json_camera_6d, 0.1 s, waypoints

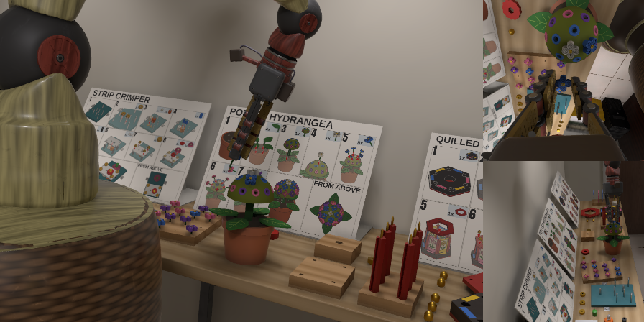R -5 -26 1108, -40 85 33, -24 25 -94, 23. Base. Camera 412, 8 -98 -19
{"arm": {"position": [-0.005, -0.026, 1.108], "rotation": [0.883, 0.457, -0.104, -0.240, 0.250, -0.938], "gripper": 0.023}, "base": [0.000, 0.000, 0.000]}

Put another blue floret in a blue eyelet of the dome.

{"arm": {"position": [0.077, -0.020, 1.068], "rotation": [0.816, 0.578, -0.005, -0.215, 0.295, -0.931], "gripper": 0.021}, "base": [0.000, 0.000, -0.001]}
